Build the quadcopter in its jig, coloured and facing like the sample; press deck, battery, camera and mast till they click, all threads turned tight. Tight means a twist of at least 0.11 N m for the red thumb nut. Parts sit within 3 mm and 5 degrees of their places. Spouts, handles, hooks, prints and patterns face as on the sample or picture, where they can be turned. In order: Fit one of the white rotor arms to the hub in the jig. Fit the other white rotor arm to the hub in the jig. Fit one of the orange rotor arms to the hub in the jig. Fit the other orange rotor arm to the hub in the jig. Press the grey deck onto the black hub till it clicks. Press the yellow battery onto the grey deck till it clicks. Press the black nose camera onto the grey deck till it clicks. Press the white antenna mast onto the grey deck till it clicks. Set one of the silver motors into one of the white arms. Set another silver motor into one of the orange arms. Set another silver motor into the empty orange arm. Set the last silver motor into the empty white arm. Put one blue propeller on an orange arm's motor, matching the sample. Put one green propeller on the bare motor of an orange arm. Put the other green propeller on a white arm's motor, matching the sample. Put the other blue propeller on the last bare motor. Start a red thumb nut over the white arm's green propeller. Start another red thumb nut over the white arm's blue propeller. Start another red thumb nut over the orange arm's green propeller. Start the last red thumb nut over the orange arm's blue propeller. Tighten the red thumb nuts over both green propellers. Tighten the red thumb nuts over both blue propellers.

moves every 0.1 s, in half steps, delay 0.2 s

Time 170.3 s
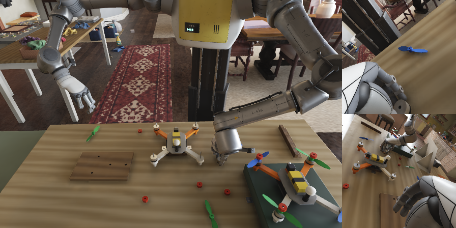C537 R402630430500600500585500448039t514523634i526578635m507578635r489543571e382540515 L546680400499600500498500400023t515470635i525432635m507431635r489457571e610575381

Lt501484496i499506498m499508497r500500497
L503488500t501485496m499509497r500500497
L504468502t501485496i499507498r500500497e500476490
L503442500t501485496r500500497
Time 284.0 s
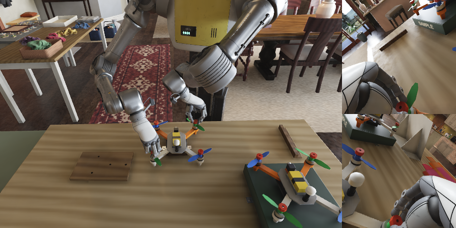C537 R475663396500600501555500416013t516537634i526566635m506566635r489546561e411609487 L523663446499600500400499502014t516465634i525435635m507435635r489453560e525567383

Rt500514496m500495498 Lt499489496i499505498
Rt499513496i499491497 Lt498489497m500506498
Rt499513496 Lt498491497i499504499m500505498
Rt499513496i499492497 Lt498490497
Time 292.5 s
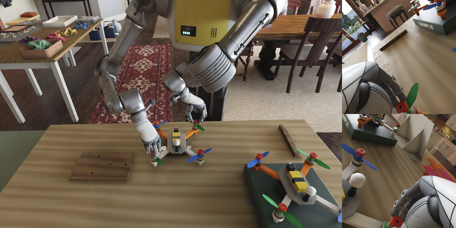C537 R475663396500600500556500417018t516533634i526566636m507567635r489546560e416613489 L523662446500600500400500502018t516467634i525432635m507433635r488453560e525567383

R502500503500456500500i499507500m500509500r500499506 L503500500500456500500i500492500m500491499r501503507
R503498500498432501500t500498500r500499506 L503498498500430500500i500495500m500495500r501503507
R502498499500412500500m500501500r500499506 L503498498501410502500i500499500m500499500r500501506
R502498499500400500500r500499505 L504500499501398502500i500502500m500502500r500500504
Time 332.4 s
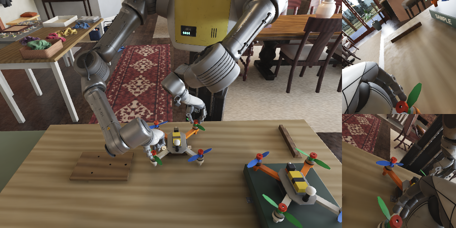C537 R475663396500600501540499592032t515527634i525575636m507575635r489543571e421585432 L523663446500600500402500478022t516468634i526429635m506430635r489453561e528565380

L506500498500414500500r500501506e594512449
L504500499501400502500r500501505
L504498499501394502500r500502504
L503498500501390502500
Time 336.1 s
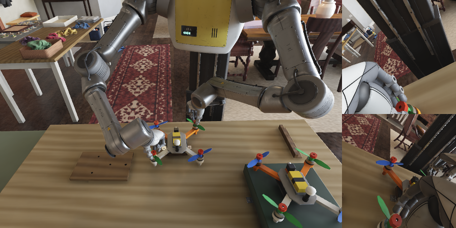C537 R475663396500600501540499592032t515527634i525575636m507575635r489543571e421585432 L523663446498600499501499400013t516463634i526435635m507433635r489456566e573574366

L501500504500610497500t501484494r500499497
L502500503500610497500t501484494m500509496r500499498
L502498503499606498500t501483494
L501498504499590498500t501482494r500499499
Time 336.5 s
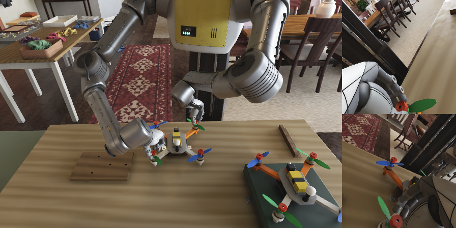C537 R475663396500600501540499592032t515527634i525575636m507575635r489543571e421585432 L523663446499600500428500431013t516464634i525435634m507434635r489455562e539564372

L501500504499568498500t501482494m499510496r500499499e454516539
L501500504497538500500t501482494e489526520
L502500503498514501500t500483494i499508498
Lt500483494
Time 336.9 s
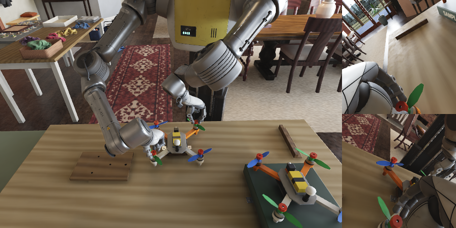C537 R475663396500600501540499592032t515527634i525575636m507575635r489543571e421585432 L523663446500600501402500482014t516463633i525434635m506434635r489454560e527565381

Lt500483494i499509497
Lt501479492i499511496m500512495
Lt502471488i498515495m500515493
L502500503500506500500t502470487i498515495m500516493
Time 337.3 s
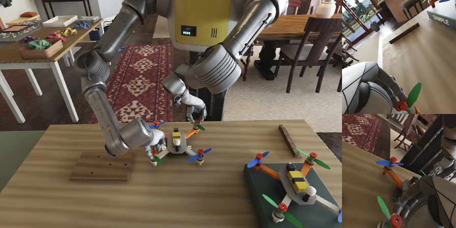C537 R475663396500600501540499592032t515527634i525575636m507575635r489543571e421585432 L523663446500600500401500485013t516463633i525434635m506434635r489454560e527566381

L501500502500530500500t502470487
L500500503500552500500t502470486i497515494e478516525
L499500506500540500500t501470487m500516492
Lt501471487
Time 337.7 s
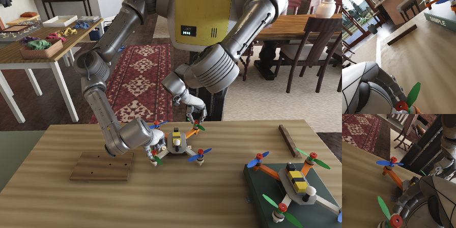C537 R475663396500600501540499592032t515527634i525575636m507575635r489543571e421585432 L523663446500600500400500499013t516463633i526434635m506434635r489454560e524567384

L501500502498506501500t501471487i498518493e503506500
Lt501471487m500515493e503504498
Lt501471487
Lt501471487m499514493
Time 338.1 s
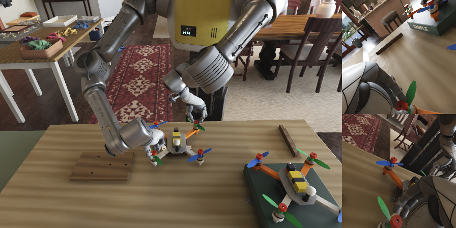C537 R475663396500600501540499592032t515527634i525575636m507575635r489543571e421585432 L523663446501600500401501511013t516462633i525432635m506435634r489454560e524569385

Lt501471487
L500500503501498502500t501471487
L500500503501492502500t500471487
L501500502500490500500t500471487
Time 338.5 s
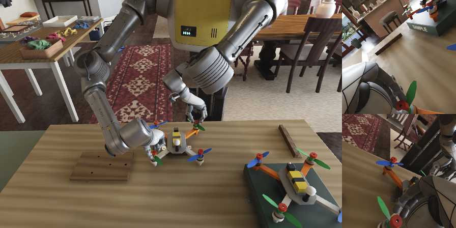C537 R475663396500600501540499592032t515527634i525575636m507575635r489543571e421585432 L523663446500600500401500511012t517462633i525432635m506435634r489454560e524569385

L501500502500490500500t500471487
L500500503500492500500t500471487
Lt500471487i497518493
Lt500471487
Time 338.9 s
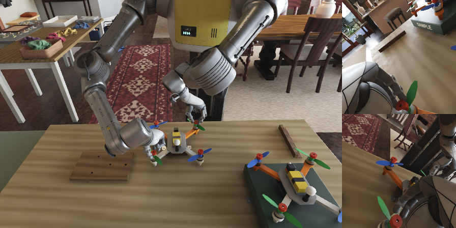C537 R475663396500600501540499592032t515527634i525575636m507575635r489543571e421585432 L522663446500600500400500503012t517462633i526432635m506435634r489454560e526569384

Lt500471487
Lt499473488m500513494
Lt499486495i499509497m500506497
Lt500500499i501500500m500501500
Lt500501500i500499500m500499500
hold
Li499499500m500499500
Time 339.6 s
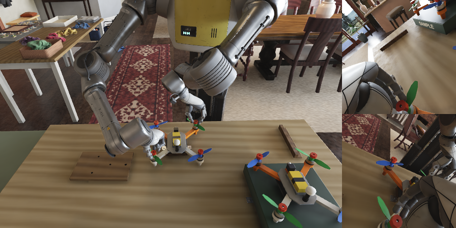C537 R475663396500600501540499592032t515527634i525575636m507575635r489543571e421585432 L522663446501600500400501502016t516464633i526431635m505434635r489454560e526569384

Lt500501500i500499500m500499500
Lt499505500i500495500m500495500r500501501
Lt499509500i500492500m501492500r500502505
Lm501492500r500503507
Li500498500m501496500r500502507
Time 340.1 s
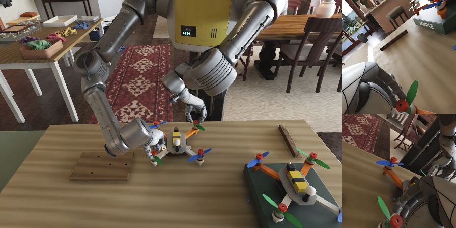C537 R475663396500600501540499592032t515527634i525575636m507575635r489543571e421585432 L522663446500600500400500502026t515469633i525426635m505429635r489455562e526569384

Lt500501501i500502500m501500501r500500506
Lr500500504
L503498500
hold
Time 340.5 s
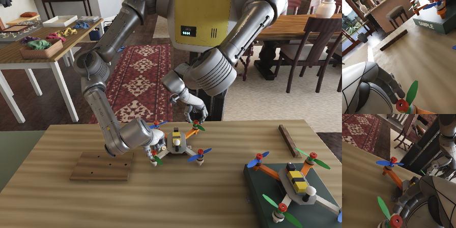C537 R475663396500600501540499592032t515527634i525575636m507575635r489543571e421585432 L522663446500600500400500502032t515473634i525425635m507425635r489456570e526569384

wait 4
L504500499
hold
hold
L503494500
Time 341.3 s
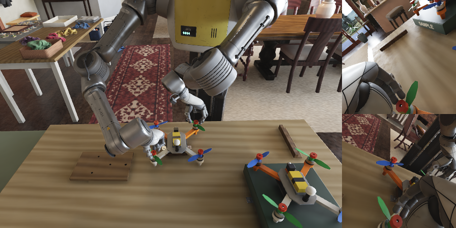C537 R475663396500600501540499592032t515527634i525575636m507575635r489543571e421585432 L523663446501600500400501502032t515473634i525425635m507426636r489457571e526569383

Rt500499500i500501500m500502500 L503474500t500502500i500499500m500498500
L502454499498494501500
Rm500501500 L502446486500470500500
Rt500499500 L503452473500444500500
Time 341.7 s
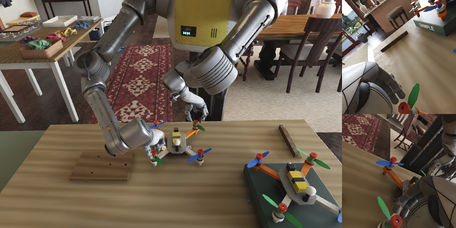C537 R475663396500600501540499592034t515526634i525576636m507576635r489543571e421585432 L523658446500600500400500501034t514474634i525424635m507424636r489457571e526566382

L505468465501426502500
R503494500 L505486462501420502500
R504474502 L504496463500420500500
R502452510498498501500 L502498464500420500500
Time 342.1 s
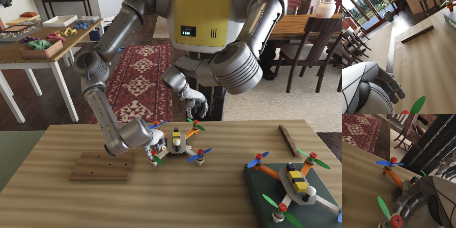C537 R475663396500600501540499592035t514525634i525576636m507576635r489543571e421585432 L523651439500600500412500453035t514475634i525424635m507424636r489457571e544562369

R500444542497492500500 L502498464501420502500
R498446574500486500500 L504500463501420502500
R500466600502480499500 L503500466500420500500e612496482
R498488616502478499500 L503498466500420500500
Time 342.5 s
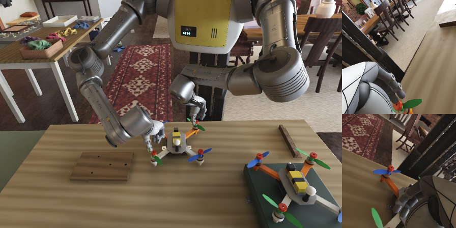C537 R475654401500600499536501593035t514525634i525576636m507576635r489543571e416581434 L523651432500600500448500415035t514475634i525424635m507424636r489457571e562562363

R497500622503478500500 L502498464501422502500
R497504622503476500500 L504500463500422503500
R500510618503476500500 L504500463500420503500
R500520608503478500500 L502500464500420503500
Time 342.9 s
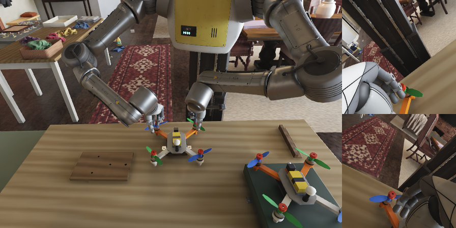C537 R474651429500600499518501598035t514525634i525576636m507576635r489543571e405580445 L523651423500600500512500401035t514475634i525424635m507424636r489457571e593562361

R498536574502486499500 L503500466500420500500
R500546539500494500500 L502500464500420500500
R500540514 L500500466500422503500
R501528504 L502500464498420504500
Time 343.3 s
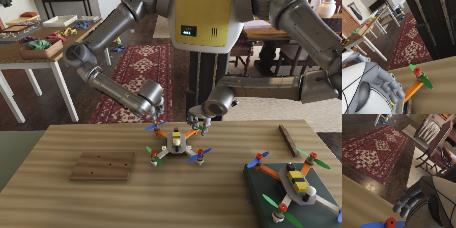C537 R474658445500600499508501600035t514525634i525576636m507576635r489543571e403584452 L524651414501600501567500426035t514475634i525424635m507424636r489457571e616569369

R501518502 L502500464498420501500
R501510502 L501500467498420501500
R500504503 L501502467498420501500
L500504466496420501500
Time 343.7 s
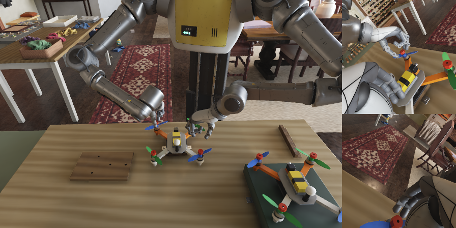C537 R474663445500600499508501600035t514525634i525576636m507576635r489543571e405587452 L524651406500600501597500476035t514475634i525424635m507424636r489457571e633584386

L499512467496420501500
L498520470497426500500
L499534478497446500500
L498542487497468500500
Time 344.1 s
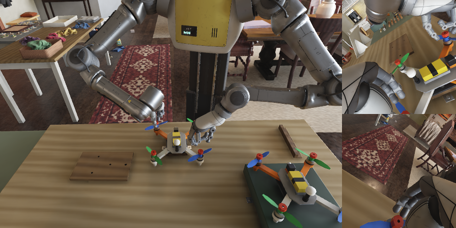C537 R474663445500600499508501600035t514525634i525576636m507576635r489543571e405587453 L524653398500600501594500533035t514475634i525424635m507424636r489457571e636602407

L498538497497486500500
L498528501
L500516503
L500510503
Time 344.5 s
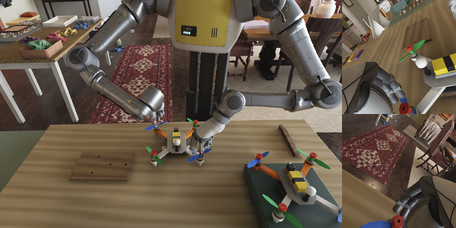C537 R474663445500600499508501600035t514525634i525576636m507576635r489543571e405587452 L524661396500600500589500547035t514475634i525424635m507424636r489457571e634609415

L500504503
hold
hold
hold
